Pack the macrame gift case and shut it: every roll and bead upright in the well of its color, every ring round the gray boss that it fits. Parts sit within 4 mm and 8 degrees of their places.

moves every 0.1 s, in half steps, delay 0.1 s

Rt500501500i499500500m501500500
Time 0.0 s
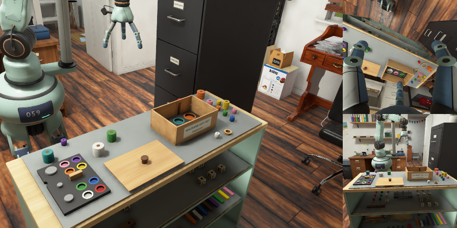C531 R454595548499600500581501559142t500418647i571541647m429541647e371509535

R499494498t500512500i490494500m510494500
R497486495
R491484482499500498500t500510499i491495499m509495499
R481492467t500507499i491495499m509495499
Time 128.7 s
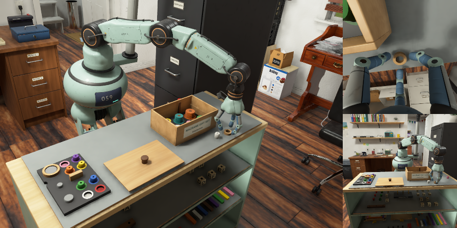C531 R571669504500600500600500502046t500469647i527516647m473515647e498581543

R500514500
R500506500t500505500i495497500m505498500
R500502500t500505500i495497500m505498500
Rt500505500i495497500m505498500
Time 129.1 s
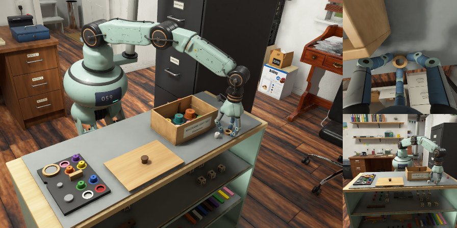C531 R571671504500600500600500502034t500475647i522512647m478513647e498582543

Rt500505500i495497500m504497500
Rt500501499i498499499m501499499
Rt500504498i494497497m506496497
Rt500508497i489494495m511494495
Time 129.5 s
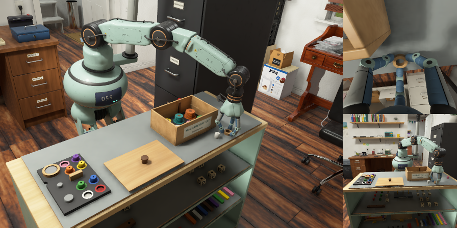C531 R571671504500600500600500502030t500477647i520511647m480512647e498582543

Rt500510496i487493494m513493494
hold
hold
R500486500
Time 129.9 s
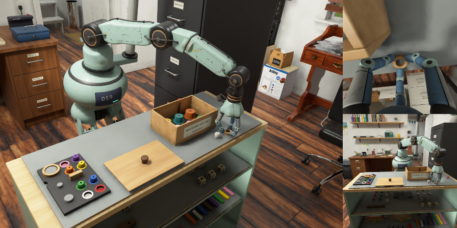C531 R571671504500600500600500502028t500478646i519511647m480512646e498582543

R499470498500498500500
R492450495
R479434490500498500500
R459426477500496500500
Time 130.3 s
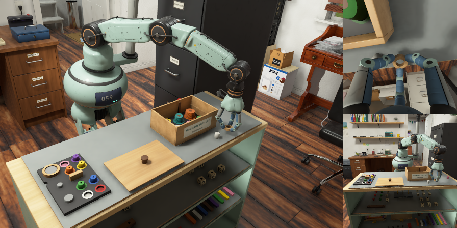C531 R570663503500600500600500503028t500478646i519511647m480512646e497578543

R441428464500496500500
R425438454500496500500
R415452450501494502500
R414466448501494502500
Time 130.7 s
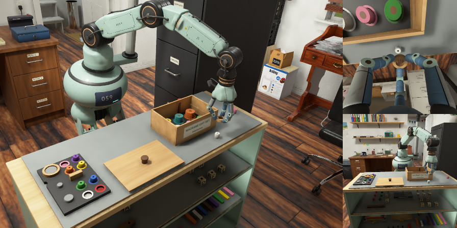C531 R554648493500600500600500507028t500478646i519511647m480512646e486556539

R413474447501494502500
R410480446500494500500
R406486444498494501500
R409490444499494503500
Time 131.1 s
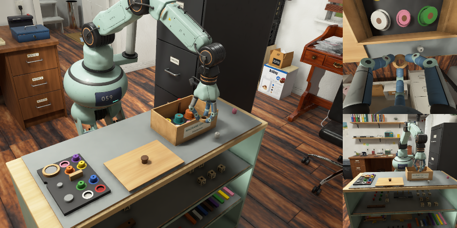C531 R537644483501600500599499511028t500478646i519511647m480512646e477548536

R409494444501494502500
R409496444500496500500
R409500444498494501500
R408502443498494501500
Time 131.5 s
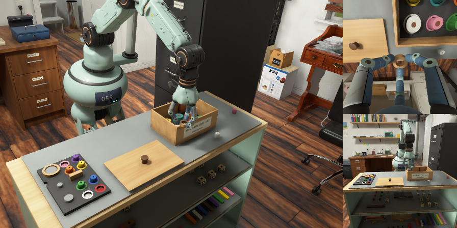C531 R515642469500600500599500516028t500478646i519511647m480512646e465542530

R406504444501494502500
R408504446501494502500
R406504444498494501500
R408506443498494501500
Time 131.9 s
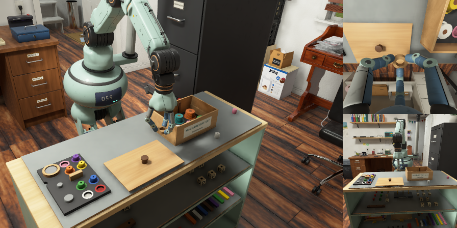C531 R495643457500600500598500520028t500478646i519511647m480512646e456541525

R408506443500494500500
R409506444500494500500
R408506446498494501500
R408504446499494503500
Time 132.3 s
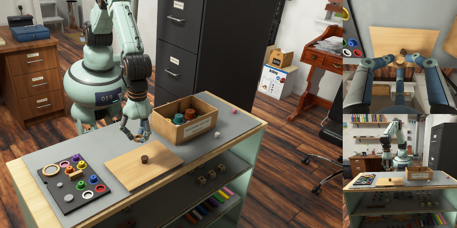C531 R474645445501600500597499525028t500478646i519511647m480512646e447543519

R409504444499494503500
R408506443498494501500
R406508444500494500500
R409508444500494500500
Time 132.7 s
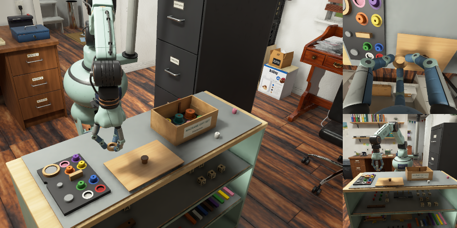C531 R454646433500600501596500530028t500478646i519511647m480512646e438549512

R409512444498494501500
R409518444498494501500
R410524446
R417534449498496501500
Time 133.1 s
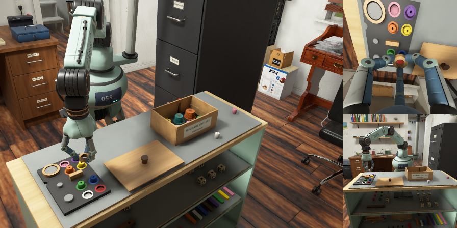C531 R435649421500600500594500533028t500478646i519511647m480512646e429560504

R425544454498496501500i487494494m512492494
R444550465500496500500
R464550478
R483540489498498501500
